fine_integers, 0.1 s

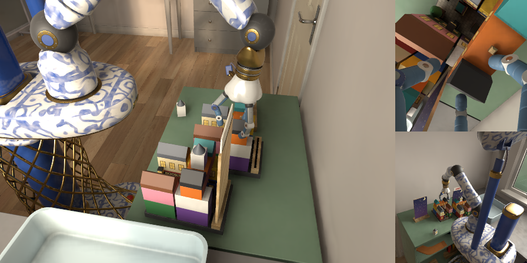R 539 -98 178, -11 -2 -99, 99 -12 -11, 69, tips 0 -39 147, 42 24 146, -34 20 147. Base. Camera 487 -688 649, -7 76 -65, 100 8 -1
53865,-9811,17805,-22974,-20477,1473,6884,0,-3925,14654,4200,2413,14574,-3424,1983,14654,0,0,0

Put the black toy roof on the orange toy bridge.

53896,-9741,17583,-22966,-20476,1567,7176,0,-3881,14645,4475,2664,14793,-3422,2002,14643,0,0,1
